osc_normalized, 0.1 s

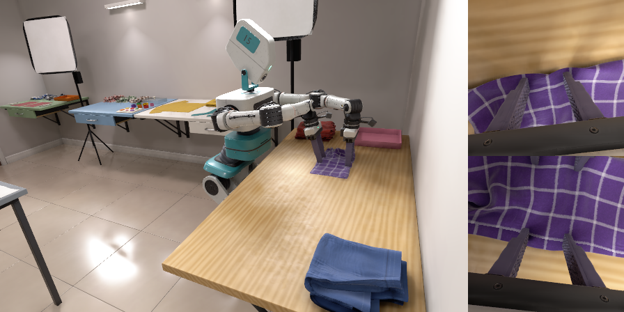R 453 -5 796, 28 3 -96, 8 -100 0, 56. L 580 6 794, 0 0 -100, 9 -100 0, 56. Base. Camera 862 -1292 1369, -54 75 -38, 83 56 -8

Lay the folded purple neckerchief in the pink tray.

[-0.002, -0.001, 0.005, -0.005, -0.003, -0.002, 0.22, 0.003, 0.004, -0.003, 0.000, 0.000, 0.000, 0.22, 0.000, 0.000, 0.000]
